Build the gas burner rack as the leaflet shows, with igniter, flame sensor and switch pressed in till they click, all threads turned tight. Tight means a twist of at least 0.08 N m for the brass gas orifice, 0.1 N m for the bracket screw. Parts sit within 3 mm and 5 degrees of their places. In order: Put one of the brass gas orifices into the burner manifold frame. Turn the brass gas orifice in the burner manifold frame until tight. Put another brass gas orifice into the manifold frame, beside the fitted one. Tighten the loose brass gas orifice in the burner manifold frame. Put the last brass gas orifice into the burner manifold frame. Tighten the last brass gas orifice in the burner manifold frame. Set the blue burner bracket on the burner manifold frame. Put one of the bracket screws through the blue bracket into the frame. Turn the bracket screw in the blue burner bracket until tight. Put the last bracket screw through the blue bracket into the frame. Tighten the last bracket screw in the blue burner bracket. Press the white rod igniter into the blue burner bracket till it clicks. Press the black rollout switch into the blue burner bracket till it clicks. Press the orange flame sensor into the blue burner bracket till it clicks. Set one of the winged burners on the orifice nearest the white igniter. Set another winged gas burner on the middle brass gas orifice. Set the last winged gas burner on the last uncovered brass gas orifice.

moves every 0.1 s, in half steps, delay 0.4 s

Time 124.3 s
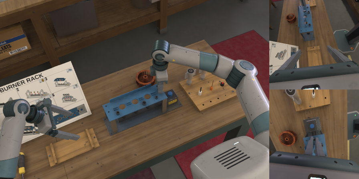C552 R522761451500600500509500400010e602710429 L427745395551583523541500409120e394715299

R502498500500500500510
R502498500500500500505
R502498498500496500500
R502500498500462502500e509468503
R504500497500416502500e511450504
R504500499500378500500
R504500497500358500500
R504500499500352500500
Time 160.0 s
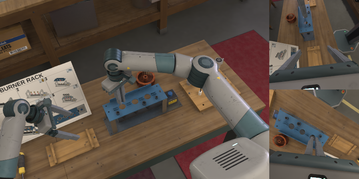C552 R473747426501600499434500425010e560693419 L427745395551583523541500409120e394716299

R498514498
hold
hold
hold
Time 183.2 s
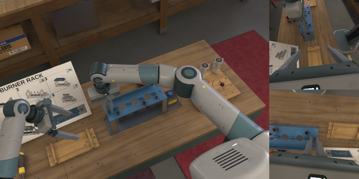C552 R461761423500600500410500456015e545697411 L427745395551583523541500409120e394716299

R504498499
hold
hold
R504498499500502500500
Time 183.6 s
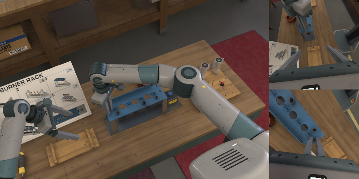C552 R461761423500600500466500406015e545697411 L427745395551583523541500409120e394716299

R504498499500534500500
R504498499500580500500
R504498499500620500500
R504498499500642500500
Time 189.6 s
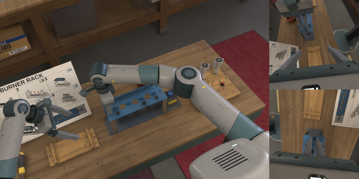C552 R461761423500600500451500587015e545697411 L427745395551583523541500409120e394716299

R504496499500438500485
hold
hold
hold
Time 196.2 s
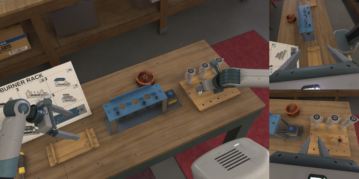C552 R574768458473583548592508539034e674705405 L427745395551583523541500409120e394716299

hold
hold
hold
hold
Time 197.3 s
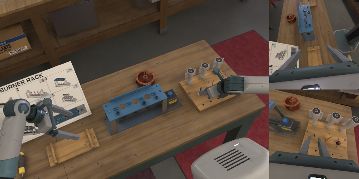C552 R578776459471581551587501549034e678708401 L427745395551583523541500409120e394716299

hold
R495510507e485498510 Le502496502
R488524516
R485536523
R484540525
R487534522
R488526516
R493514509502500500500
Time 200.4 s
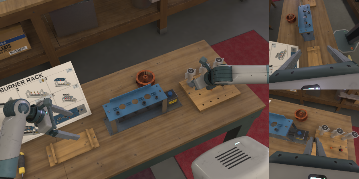C552 R559755457471581551587500549015e663701413 L427745395551583523541500409120e394715299

R346488438
R346496438
R346498438
R346500438e324496502
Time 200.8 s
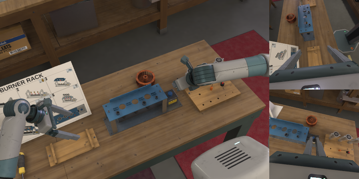C552 R537744446471581551587500549015e640694424 L427745395551583523541500409120e394714298

R346500440
R346498440
R353500441
R370508446
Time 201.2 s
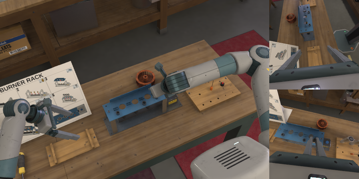C552 R511743437472581551587500549015e611692429 L427745395551583523541500409120e394714298

R392520457
R428530471
R461534484e459518486
R487526492e481514493
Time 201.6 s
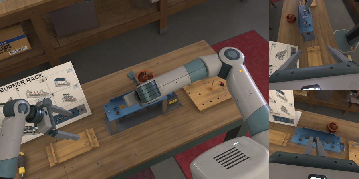C552 R486743427472581551587499549015e582691427 L427745395551583523541500409120e394715298

hold
hold
hold
hold
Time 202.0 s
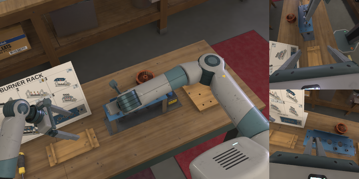C552 R471747421472581551587500549015e567694422 L427745395551583523541500409120e394715298

hold
hold
R506498501
hold
hold
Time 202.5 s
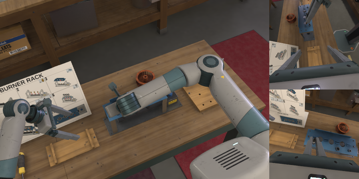C552 R470749421471581551587500549015e567695422 L427745395551583523541500409120e394715298

hold
hold
hold
hold
hold
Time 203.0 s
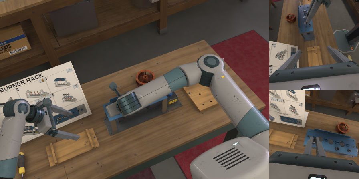C552 R471749421471581551587500549015e567695422 L427745395551583523541500409120e394715298

R504502497
R503508495
R503512495
R502514498
R502514500
R502514500
R502512500
R504512497
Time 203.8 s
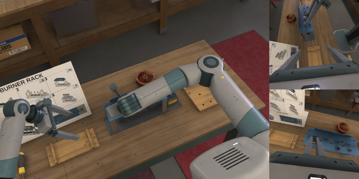C552 R471751421471581551587500549015e567696422 L427745395551583523541500409120e394715298

R504512497
R504514497
R502514500
R502516500
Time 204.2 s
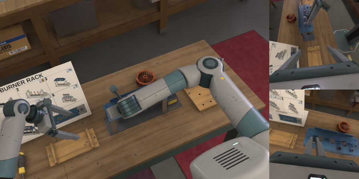C552 R471753421471581551587500549015e567697422 L427745395551583523541500409120e394715298

R502520500
R502524500
R502526500
hold
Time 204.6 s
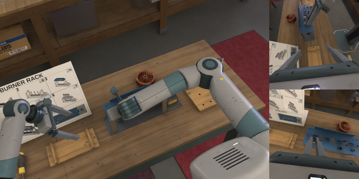C552 R471755421471581552587500549015e567699422 L427745395551583523541500409120e394715299

hold
R504514499
R504504499
R504498499
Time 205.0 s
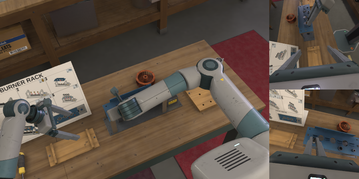C552 R471755421470580552587500549015e567699422 L427745395551583523541500409120e394715299

R504494499
R502492498
hold
hold
hold
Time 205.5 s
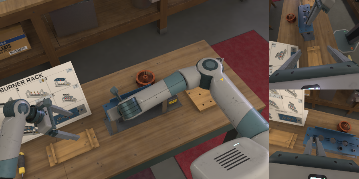C552 R471755421471581551587500549015e567699422 L427745395551583523541500409120e394715299

R502494498
R504496499500500500516
hold
hold
hold
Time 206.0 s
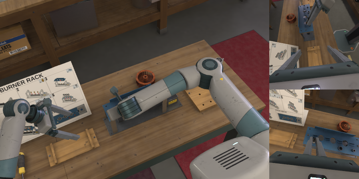C552 R471755421471581551587500549015e567699422 L427745395551583523541500409120e394715299

hold
R502500498
hold
hold
hold
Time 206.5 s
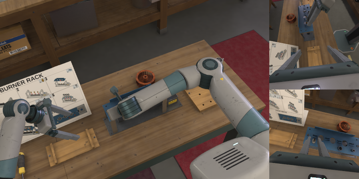C552 R471755421471581551587500549031e567699422 L427745395551583523541500409120e394715298

R510478486
R522454472
R542424459
R566412457e532442509
R599426484500502500500
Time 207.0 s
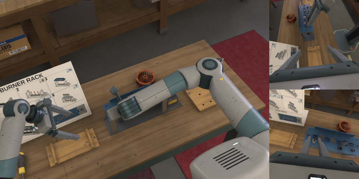C552 R471755421471581551587500549031e567699422 L427745395551583523541500409120e394715299

R630454517
R653480546500504500500
R661494559
R664498563500504500500e677508520
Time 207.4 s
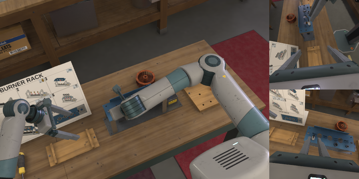C552 R476746416471581551587500549031e569693423 L427745395551583523541500409120e394715298

R662500563e683502507
R662500563500504498500
R662500563
R662502565502504500500
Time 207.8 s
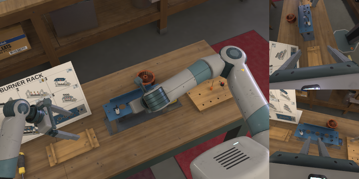C552 R498740420471580552588500548031e590690428 L427745395551583523541500409120e394714298

R662506565502504500507e687518452
R661516567e684522438
R657524568e674520425
R653534570500504500500
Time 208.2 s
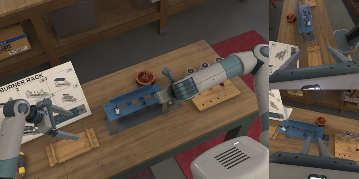C552 R524740431472580552588500547031e621691428 L427745395551583523541500409120e394714298

R651542571
R647552571502504502500
R643558572
R639566573502504500500
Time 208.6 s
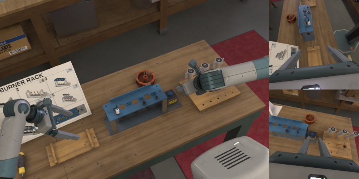C552 R550742442472580553589500546038e652694419 L427745395551583523541500409120e394714298

R637570573
R637572573502504500500
R633572570
R617570560
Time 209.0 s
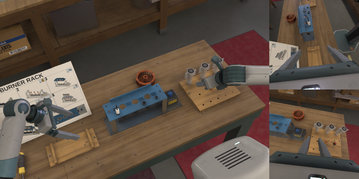C552 R574751454473580554590500544038e676699404 L427745395551583523541500409120e394715298

R595568549502502500500
R564562532
R535552517502502500500
R515534506
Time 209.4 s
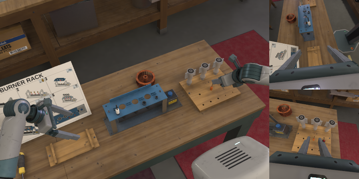C552 R596762467474579555590500543038e689702390 L427745395551583523541500409120e394715298

hold
hold
hold
hold
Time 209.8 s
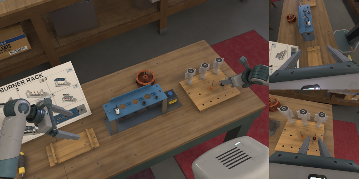C552 R609773473474579555591500542038e693703385 L427745395551583523541500409120e394714299

hold
hold
R495498497e495494509
hold
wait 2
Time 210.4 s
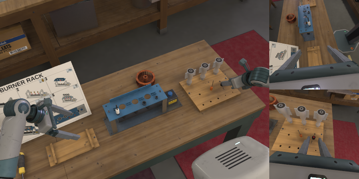C552 R609776474474579556591500542038e693704385 L427745395551583523541500409120e394714299

hold
hold
hold
hold
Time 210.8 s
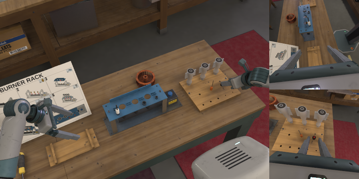C552 R609776474474579556591500542038e692703386 L427745395551583523541500409120e394715299

hold
R497510509
R493524517
R488536526
R486540529
R488536524
R493528517
R493514509
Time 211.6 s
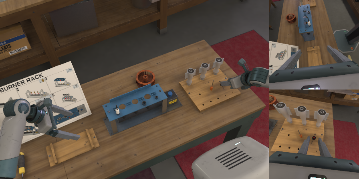C552 R608777475475579556591500542038e691703387 L427745395551583523541500409120e394715299

R499506504
hold
hold
R500498498
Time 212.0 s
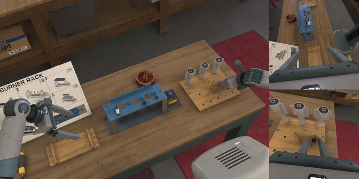C552 R606784479474579556591500542038e688706391 L427745396551583523541500409120e394715299

R500498498500500500462
hold
hold
hold
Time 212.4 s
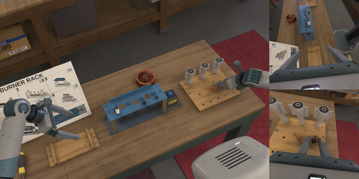C552 R606785480474579556591500542038e687706392 L427745395551583523541500409120e394715298

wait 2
R500472498
R499444496
R492414487
R481396473
R459390446
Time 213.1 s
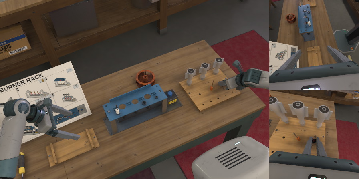C552 R606785480475579556591500542018e687706392 L427745395551583523541500409120e394715298

R437392423
R411404413e478482528
R391416414e456482552
R370432426e431486576
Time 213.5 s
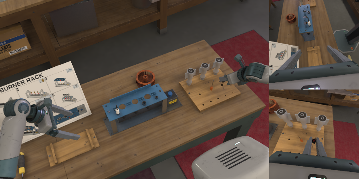C552 R604772478475579556591500542018e689704390 L427745395551583523541500409120e394715298

R360444434e406484594
R352450439
R348454439
R347458442
